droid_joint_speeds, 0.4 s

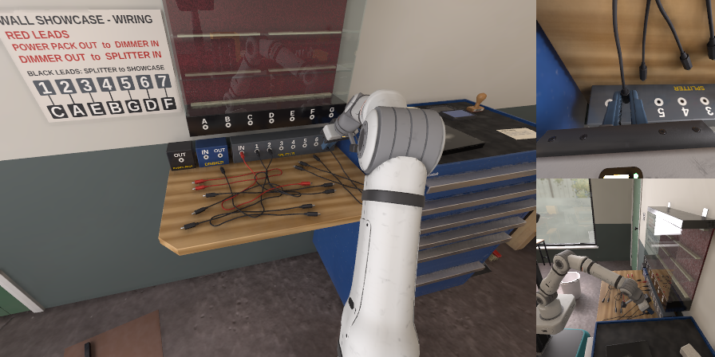R joints 19 33 75 27 45 -48, 766 -164 58, 56 15 -82, -25 97 0, 12. Torso joints 283. Base. Camera 10 140 480, 80 -9 -59, -11 -99 0

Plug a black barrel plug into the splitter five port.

[-0.18, -0.32, 0.47, -0.13, -0.34, 0.38, 1.00, 0.000, 0.000, 0.000, 0.000]
